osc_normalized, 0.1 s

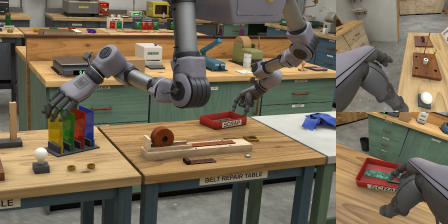R 375 -564 87, 11 34 -93, 93 -38 -3, 44, tips 15 6 125, 24 86 126, 5 44 74, -11 40 66, -27 38 59. L 328 412 247, 48 9 -87, 17 -98 0, 96, tips 15 12 123, 26 -105 124, 5 -106 125, -16 -106 122, -40 -102 103. Base. Camera -1028 1288 682, 69 -68 -26, -69 -72 6

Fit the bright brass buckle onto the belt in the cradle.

[0.000, 0.000, 0.000, 0.000, 0.000, 0.000, 0.09, 0.000, 0.000, 0.000, 0.000, 0.000, 0.000, 0.000, 0.000, 0.000, 0.000, 0.000, 0.000, 0.000, 0.000, 0.000, 0.000, 0.000, 0.000, 0.000, 0.000, 0.000, -1.00, 0.000, 0.000, 0.000, 0.000, 0.000, 0.000, 0.000, 0.000, 0.000, 0.000, 0.000, 0.000, 0.000, 0.000, 0.000, -0.055, 0.130, -0.048]
